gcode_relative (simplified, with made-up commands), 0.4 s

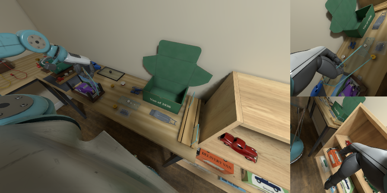R 200 -440 861, 1 1 -100, 77 64 1, 96, tips 15 -12 123, 21 106 124, 4 106 125. L 309 527 1007, -1 7 -100, -98 21 2, 0, tips 14 -39 122, 23 -52 124, 4 -53 124. Base. Head 35 50. Camera 140 44 1334, 53 37 -77, 57 -82 0

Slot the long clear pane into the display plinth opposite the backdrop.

T2 G91 G1 X-35.3 Y84.6 Z-6.7 A2.1 B0.2 C11.8 S0.0
